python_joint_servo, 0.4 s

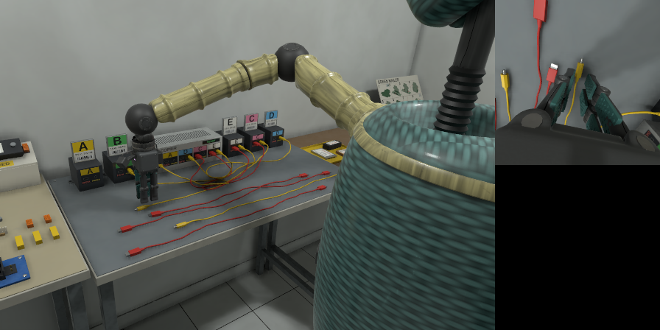R joints 111 41 59 101 -77 -72 -4, 759 -188 49, -1 0 -100, 85 -53 0, 21. Torso joints 566. Base. Camera 113 577 598, 36 -84 -41, -91 -42 6
arm.servo_j([1.939, 0.711, 1.038, 1.768, -1.340, -1.251, -0.071])
arm.gripper.move(0.021)
torso.move(0.566)
base.move(0.000, 0.000, 0.000)

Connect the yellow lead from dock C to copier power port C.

arm.servo_j([1.905, 0.703, 1.025, 1.762, -1.366, -1.218, -0.133])
